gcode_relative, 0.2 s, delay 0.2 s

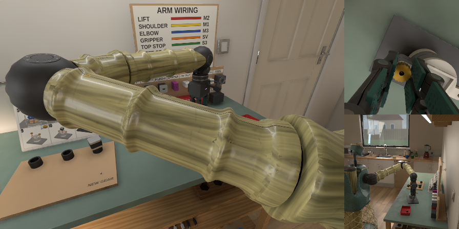R 111 -754 928, 0 0 -100, 82 57 0, 21. Camera 365 -162 1263, -20 -86 -47, -97 24 -3

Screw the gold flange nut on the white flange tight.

G91 G1 X0.6 Y-0.7 Z0.0 A0.4 B0.1 C-9.3 S15.5
